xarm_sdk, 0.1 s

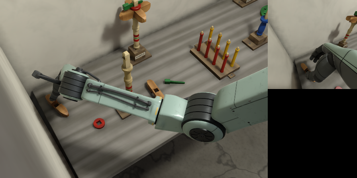R 700 378 133, 33 45 -83, 68 -73 -12, 48, tips 19 23 148, 31 89 150, 8 90 150, -13 48 80. Camera 52 462 925, 51 -31 -81, -56 -83 -4
arm.set_servo_cartesian([699.9, 378.2, 133.2, -171.7, -33.1, 38.4])
arm.set_gripper_position(352)
arm.move_thumb(19.5, 22.7, 148.4)
arm.move_index(30.7, 89.2, 149.9)
arm.move_middle(8.3, 89.7, 149.7)
arm.move_ring(-13.2, 48.3, 79.9)

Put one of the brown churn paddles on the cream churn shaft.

arm.set_servo_cartesian([699.9, 378.3, 113.5, -171.7, -33.0, 38.4])
arm.set_gripper_position(354)
arm.move_thumb(19.6, 22.6, 148.3)
arm.move_index(30.4, 89.4, 150.0)
arm.move_middle(8.3, 89.7, 149.8)
arm.move_ring(-13.2, 48.6, 79.9)
